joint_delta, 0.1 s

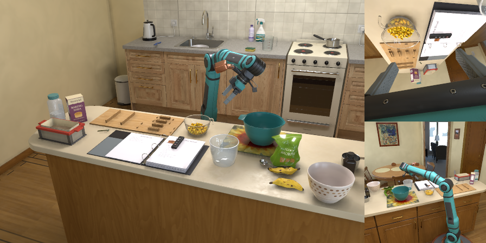R joints -48 7 75 -41 109 100, 573 359 1171, 31 -58 -76, 88 47 0, 110. Base. Camera 2117 1024 1851, -77 -47 -44, -50 86 -4

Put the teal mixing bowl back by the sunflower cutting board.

R499497505489499494500 B500500500
